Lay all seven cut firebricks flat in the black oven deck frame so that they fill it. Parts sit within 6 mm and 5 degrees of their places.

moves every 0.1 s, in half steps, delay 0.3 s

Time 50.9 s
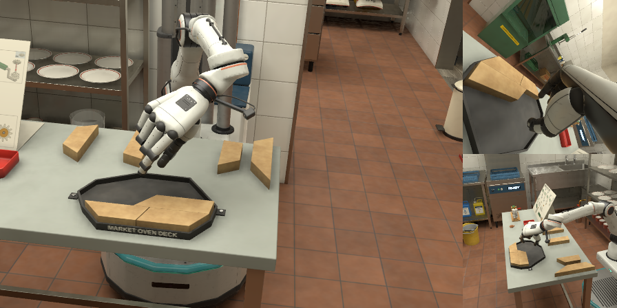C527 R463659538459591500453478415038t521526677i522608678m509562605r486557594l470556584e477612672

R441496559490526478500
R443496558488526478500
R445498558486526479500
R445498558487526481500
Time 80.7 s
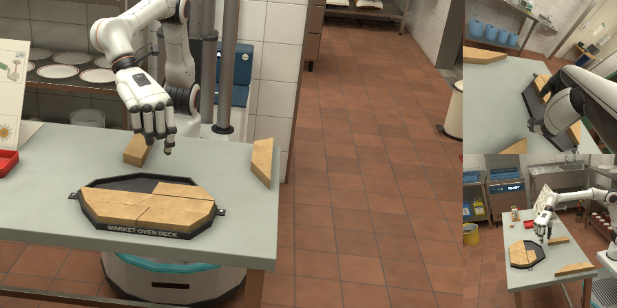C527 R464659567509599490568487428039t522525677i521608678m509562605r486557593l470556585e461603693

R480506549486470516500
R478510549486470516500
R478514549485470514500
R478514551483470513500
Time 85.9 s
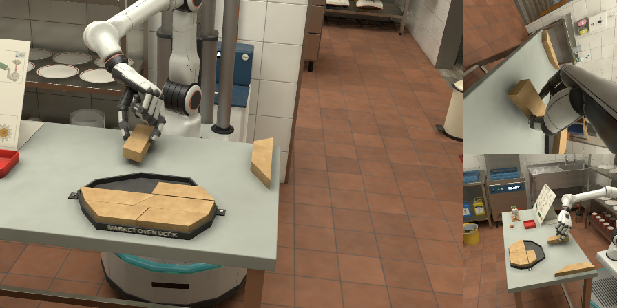C527 R448666595495585447599500489030t522532676i521602678m509564590r486560580l469559572e468599718

R504482466497536497500t501526494i503474494
R504488466495536497500
R504492466495536497500t501527493i503473493
R504496466495534497500
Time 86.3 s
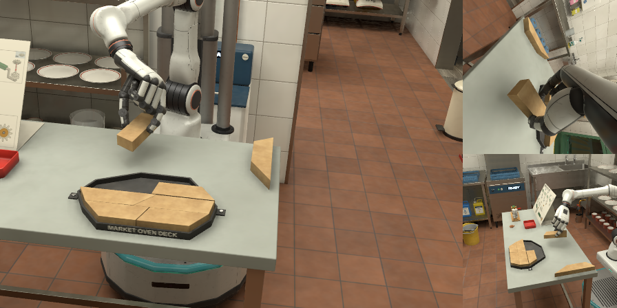C527 R448659589485586451594498466030t522532676i522602678m509564589r485561579l469559572e469599720

R504496466493534498500t501526494i503475494
R504494466493536498500
R504494466493536498500
R502496467494536500500
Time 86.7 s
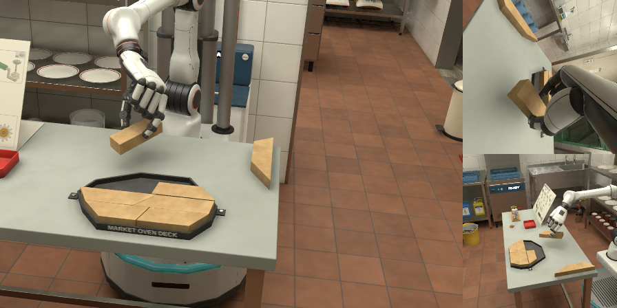C527 R448659581474586455582495442030t522532677i522602678m509564589r485561579l469559572e470599722

R502496467494534500500
R504496466494534500500
R504496466494532500500
R504494466494532500500t500525494i502476494
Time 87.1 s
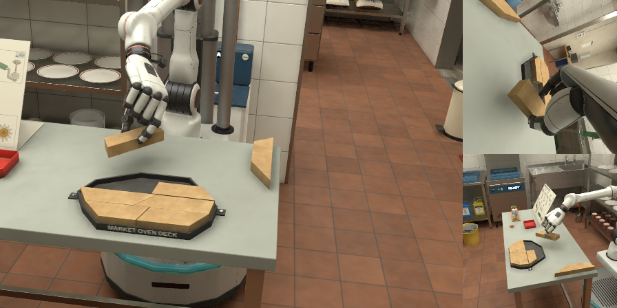C527 R448658573464586463562492422030t522532677i522602678m509564589r485561579l469559572e469599721

R504496468494532500500
R504498468492532500500
R503498464492532502500
R503500462494534502500
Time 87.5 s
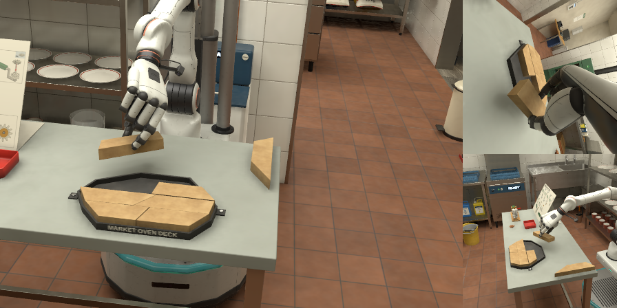C527 R448659566457586471540489409030t522532677i521602678m509564589r485561579l469559572e468599716

R503500462494534502500
R501500463495534503500
R499500465495532503500
R501500471495528503500
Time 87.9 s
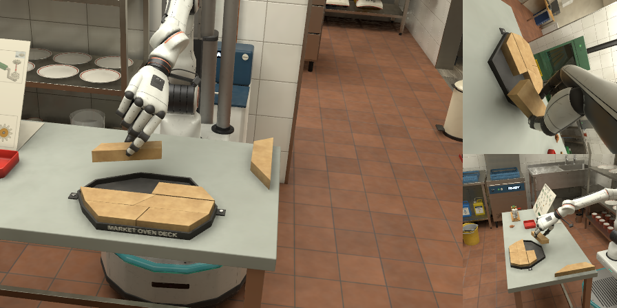C527 R449660558452585480516486402030t522532677i521602678m509564589r485561579l469559572e468600706

R500498477495522503500
R500498485495514503500t500524494
hold
R500496500
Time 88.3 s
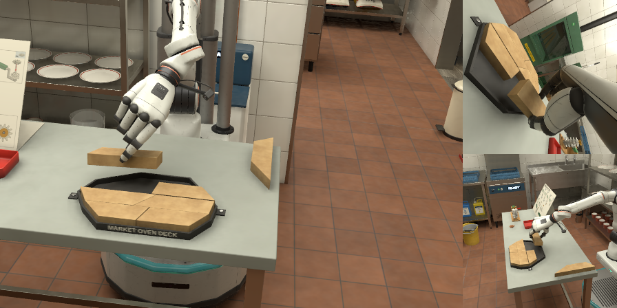C527 R449661552448585489494483402030t522532677i521602678m509564589r485561579l469559572e470602695

hold
hold
R499496502
hold
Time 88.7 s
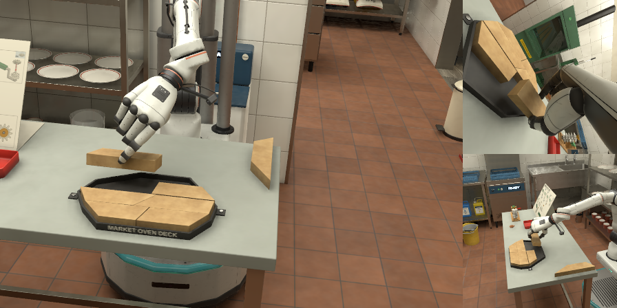C527 R449661551447584489492482402030t522532677i521602678m509564589r485561579l469559572e470602694

R497496503
hold
hold
R500496500
R500500484498500501500
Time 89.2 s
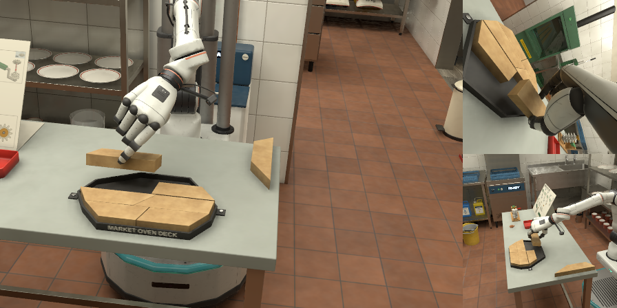C527 R448661551447584489492482402030t522532677i521602678m509564589r485561579l469559572e470602694

R501504463494500500500
R500510451494498500500
R499516455494498500500
R499520471
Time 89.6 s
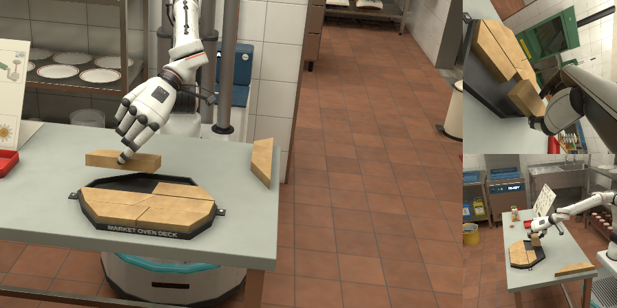C527 R448662548447584488492481402030t522532677i521602678m509564589r485561579l469559572e470603691

R499522488
R499518496496498501500
R499518498
R500514500498500501500
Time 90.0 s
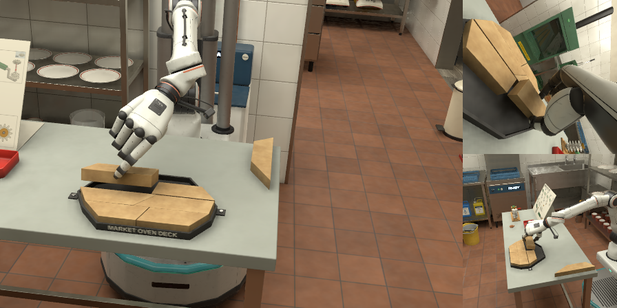C527 R448667539447584486492478403030t522532677i521602678m509564589r485561579l469559572e470605684

R500510500
R501506502
R501504502
hold
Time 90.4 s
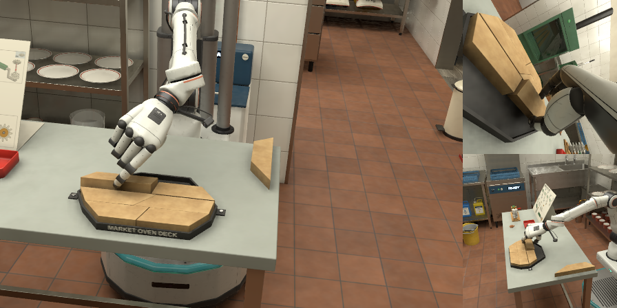C527 R448671539447583484493477403030t522532677i521602678m509564589r485561579l469559572e471606683

hold
R499504502t500518496i503482496
Rt500506499i501494499
Rt500499500i500501500
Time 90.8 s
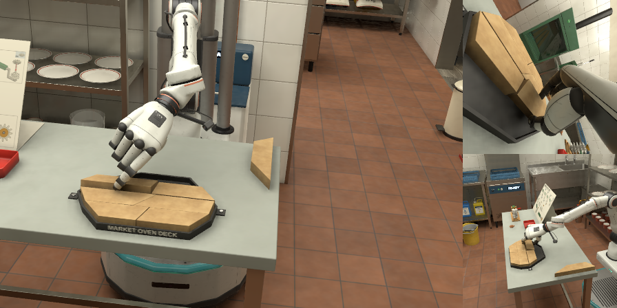C527 R448672538447583484493476403030t522532677i521602678m509564589r485561579l469559572e471606683

Rt500499500i500501500
R499502502t500499500i500502500
Rt500497500i500503500
Rt500494500i501506500m500499502r500499502l500499502
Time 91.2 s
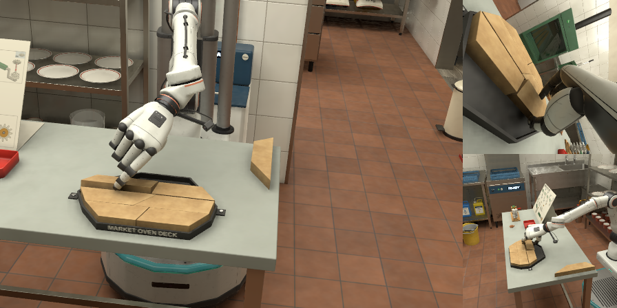C527 R448672538447583483493476403031t522531677i520603678m509564589r485561579l469559572e471606684

Ri501506501m500499508
Rt500497500i501506501m500497511r500497508l501497507
Rm500499510r500498506l501498505
Rm500500507l502497505
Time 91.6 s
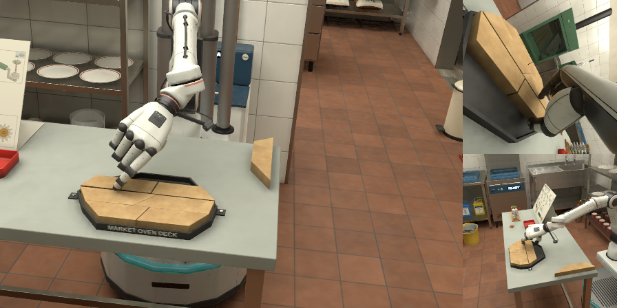C527 R448672539447583484493476403037t522526677i521607677m509563591r486560581l469558573e471606683

Ri501501500r500500503l501498504
Rm500500502
R499500498i501500500m500500501r500500503l501500502
R498498494t500501500m500500501r500500503l501501502
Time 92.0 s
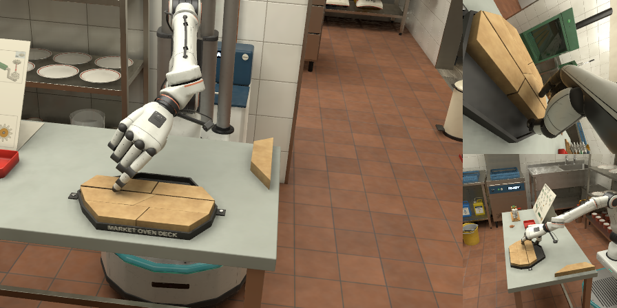C527 R448672539447583484493476403040t522525677i521611678m509562604r486558587l470555580e471606683

R498498492r500500503
R498498492i501499500l500501502
R498498494i500499500r500499502
R499498496
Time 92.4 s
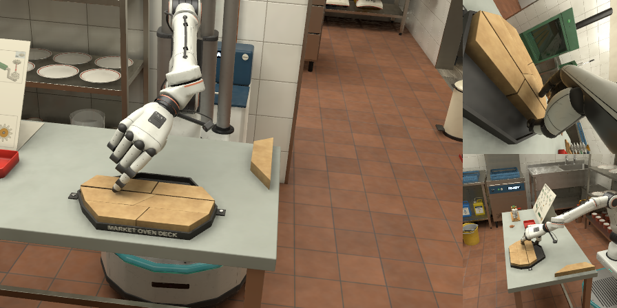C527 R448672538447583484493477403040t522525677i522611678m509562605r486558592l470555583e471606682

R499496498
R498492501t500502500
R498478501i500499500
R503462503500498500500t500503500i500498500
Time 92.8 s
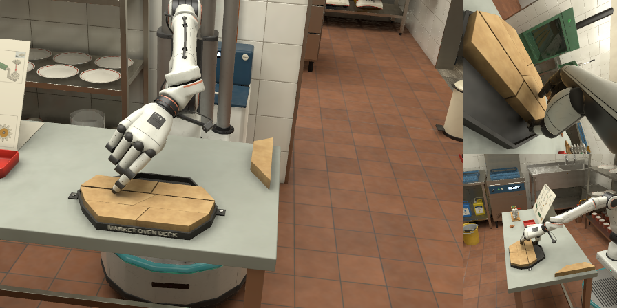C527 R448672536447583484493477403041t521523677i522609678m509562605r486557594l470555585e471607681

R516448512500492500500
R533444524502484501500
R551456538505474503500t499500500
R564478548505466505500t500499500
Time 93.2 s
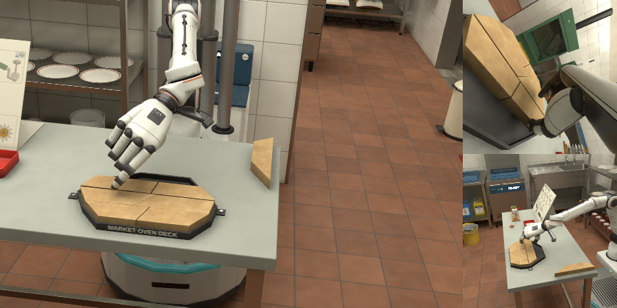C527 R448667536447583484494477403038t522525677i522608678m509562605r486557594l470555585e471606683

R571492552505462505500
R572496554505462505500
R569500552505464503500
R572500554507464502500
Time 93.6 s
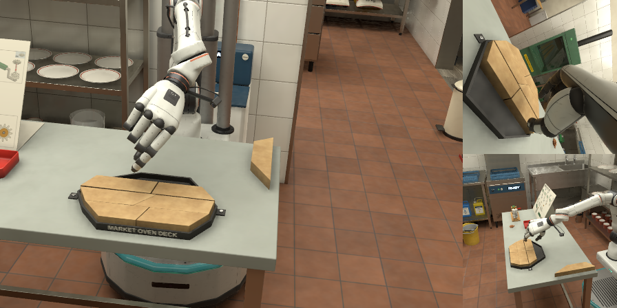C527 R461659544448582475516480403038t521526677i522608678m509562605r486557594l470555585e470602696

R569500552505464505500
R571500552505462505500
R569500552505462503500
R569500552505462503500
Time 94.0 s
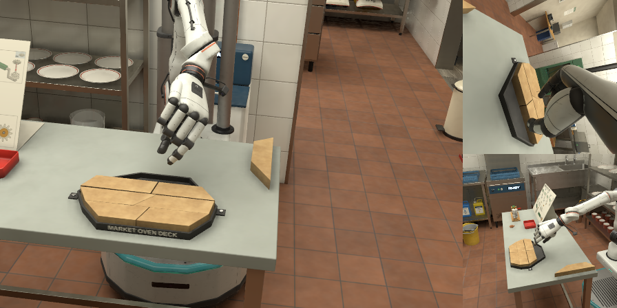C527 R477659555453580463543485411038t522525677i522608678m509562605r486557594l470555585e469600709

R569502550503464503500
R569504550503464505500
R569506550503462505500
R569506550503462503500
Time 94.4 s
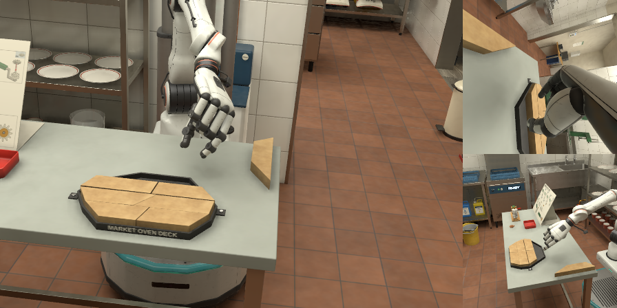C527 R493659565461579452568489427038t522525677i522608678m509562605r486557594l470555585e467599718

R569510550501462504500
R566514549501462504500
R568518548501462504500
R566520549501464504500
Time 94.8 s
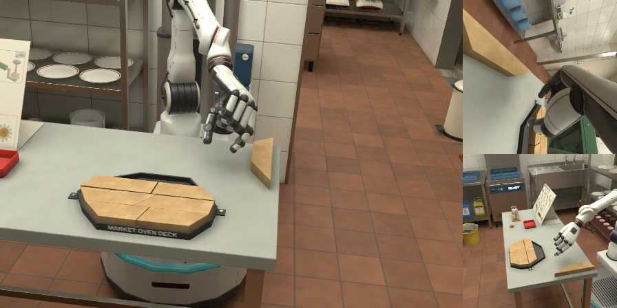C527 R509660575471577443586494449038t522525677i522608678m509562605r486557594l470555585e465600724

R561520546501466504500
R554518540501468504500
R543516530501476502500
R530514521500482500500
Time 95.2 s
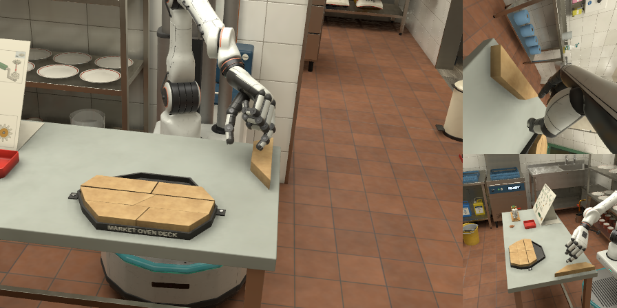C527 R525664585484575435597498474038t522525677i522608678m509562605r486557594l470555585e463600726

R516508512
hold
hold
R498500501
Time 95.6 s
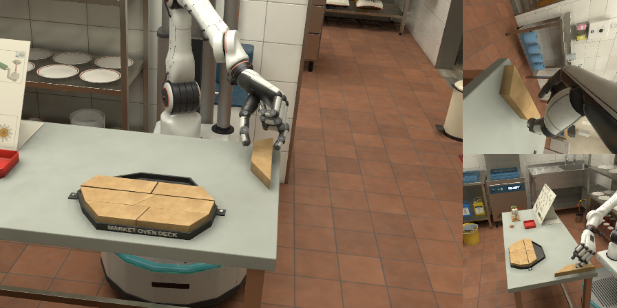C527 R534667591493574433600501490038t522525677i522608678m509562605r486557594l470555585e463600726

hold
hold
hold
R498500499
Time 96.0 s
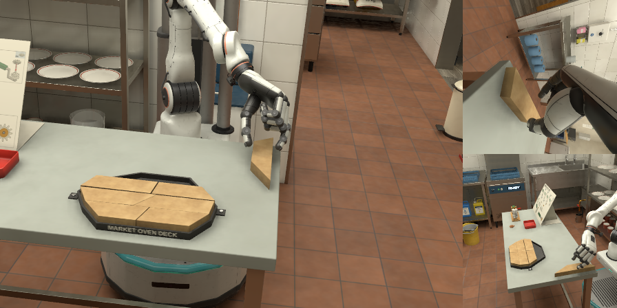C527 R534667591494574433600500491038t522525677i522608678m509562605r486557594l470555585e463600726

hold
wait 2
R497512503
R495526503
R495528503
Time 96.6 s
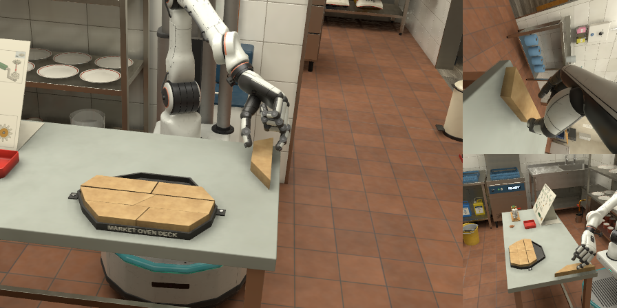C527 R534667591494574433600500490038t522525677i522608678m509562605r486557594l470555585e463600726

R496524501
R498518501
R498514501
R499508502
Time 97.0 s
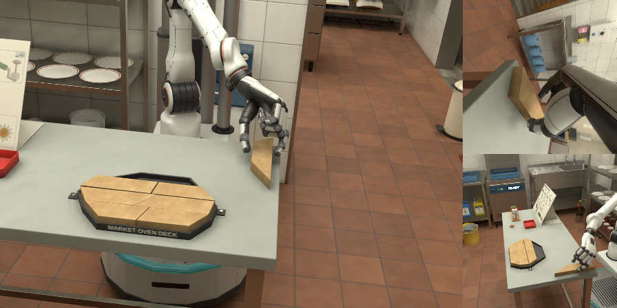C527 R533673591494574433600500490038t522525677i522608678m509562605r486557594l470555585e464600726

hold
hold
hold
hold
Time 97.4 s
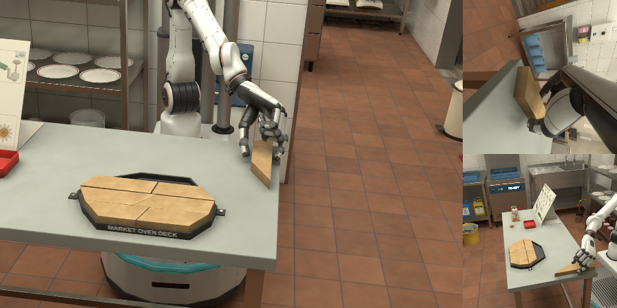C527 R533675591494574433600500490038t522525677i522608678m509562605r486557594l470555585e464600725

hold
hold
R500496500
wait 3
Rt500506500i500495500
hold
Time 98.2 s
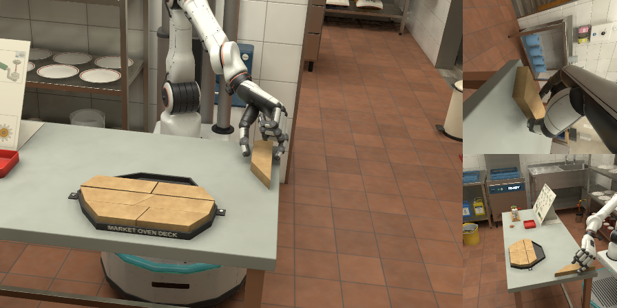C527 R534675591494574433600500491038t522525677i522608678m509562605r486557594l470555585e464600725

Rt500506500i500495500
Rt500501500i500499500
Rt501512498i501488498m500500498r500501498l500500498
Rt502524494i503476494m500499495r500500496l501500496
Rt503532491i504468491r500500496l501501496
Rm500500495r500500496l501501496
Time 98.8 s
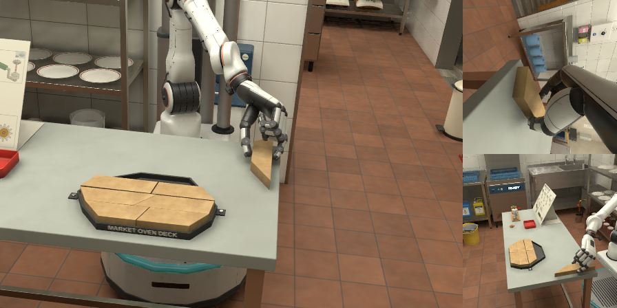C527 R534675591494574433600500490031t522531677i522603678m509562605r486557594l470555584e464600725

Rt502532491i503468491m500500495r500500496l501501496
Rm500500496r500501496
R498498501m500500496r500501496l500501497
Rt503530492i505470492m500500496r500501496l500501497
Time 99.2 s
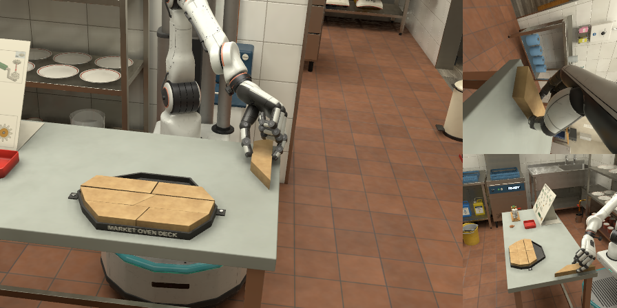C527 R534675591494574433600500490028t522532676i522602678m509562598r486557588l470557579e464600725

Rt503529493i505471493m500500496r500501496l500501497
Rt503528493i504472493m500501496r499501497l500501497
R498490501t502528493r499501497
R498476501t502527493i503473493m500502498r499502498l500501499
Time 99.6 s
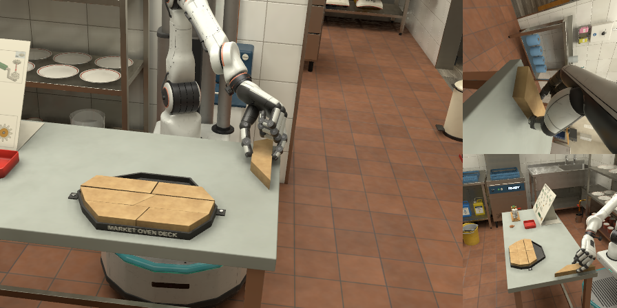C527 R534675591494574433600500491028t522532676i522602678m509561592r486558583l470558575e464600725

R496452499t501527493l500501499
R491430498498504499500
R482426494499514498500
R465444486499526498500
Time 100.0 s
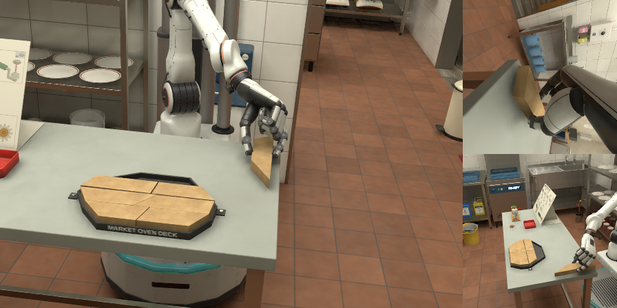C527 R533670591494574433600500491029t523532677i522602678m509564589r485560580l469559572e463600726

R455466479499534496500t500528493i502472493r500502499
R453482477497536497500
R451490480497536497500
R451494480497536497500
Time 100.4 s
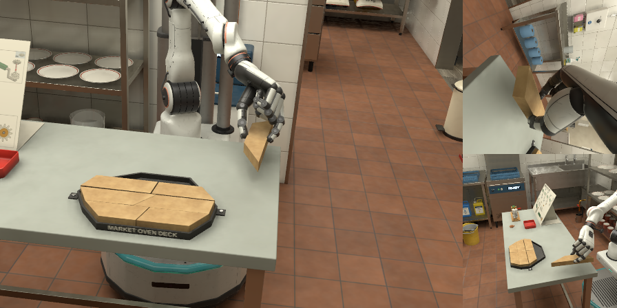C527 R526659588484575435596498474029t523532677i522602678m509564589r485560580l469560572e462600729

R453494477496536499500t500526494i504474494
R453496477496536499500t500525494i504475494
R453496477496538499500
R453494477496536499500t499524494i502476494
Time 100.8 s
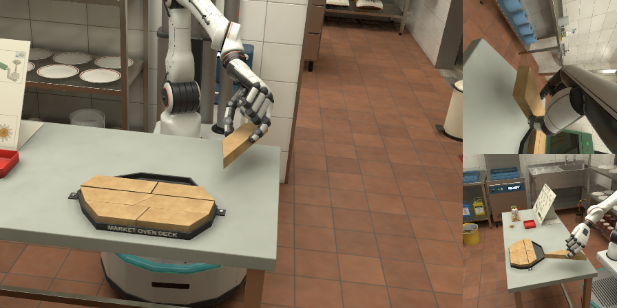C527 R515658583469575441586495449029t523532677i521602678m509564589r486561579l469560572e462600729

R453492477494536500500t499525494i502475494
R451494478494536500500
R451496478494536502500
R453496477496536501500
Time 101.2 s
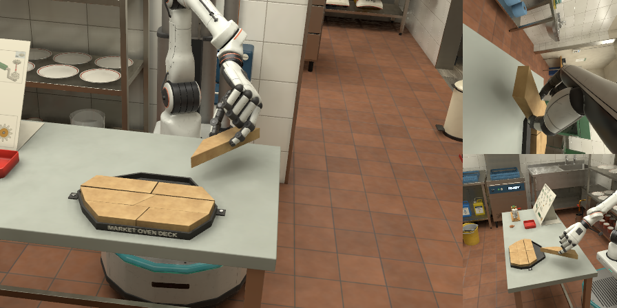C527 R504658578456575451568492427030t522532677i521602678m509564589r486561579l469560572e463600725

R452498475496536501500
R452498475494536502500t500524494i503476494
R450500476494536502500
R450500476494536502500
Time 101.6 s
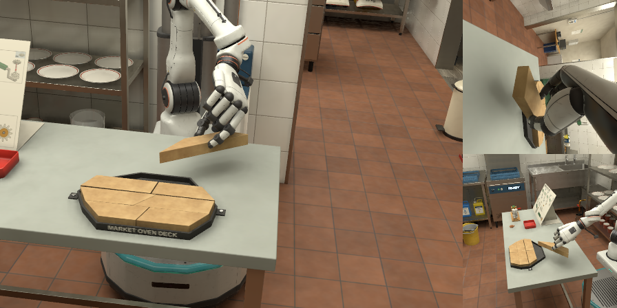C527 R492658574445575463545489411030t522532677i521602678m509564589r486561579l469560572e466599719

R450502476494536502500
R450502476495534503500
R453504477497532503500t500525494i503475494
R457504478497530503500
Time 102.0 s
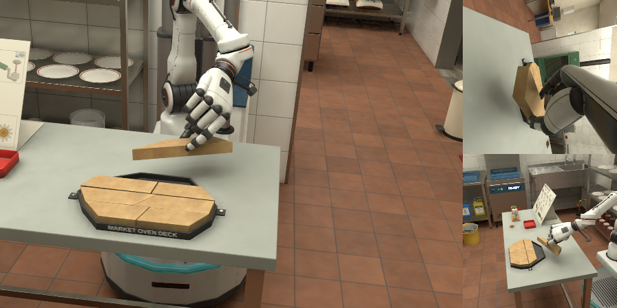C527 R481659569437574477519486403030t522532676i522602678m509564589r486561579l469560572e470600710

R463504483497526503500
R472502489497520503500
R482500494497512503500
hold
